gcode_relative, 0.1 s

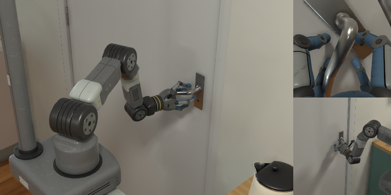R 591 86 988, 98 -22 -1, -2 -7 -100, 53, tips 0 -34 123, 33 0 123, 0 33 123, -31 0 123. Camera -602 -982 1950, 58 63 -52, 74 -67 0

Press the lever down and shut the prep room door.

G91 G1 X0.9 Y2.5 Z2.4 A4.0 B0.5 C0.1 S53.7
